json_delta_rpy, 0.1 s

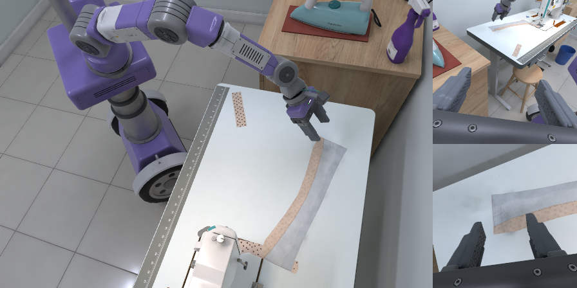R 484 -666 98, 32 -48 -82, -83 -55 0, 60. L 478 86 285, -8 -93 -36, -99 11 -7, 94. Camera 73 -1050 935, 13 50 -86, 89 -44 -12

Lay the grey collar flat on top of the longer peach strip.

{"right": {"position": {"x": -13.4, "y": 11.7, "z": 15.3}, "rotation": {"roll": -0.1, "pitch": -0.1, "yaw": 0.4}}, "left": {"position": {"x": 0.0, "y": 0.1, "z": 0.0}}}
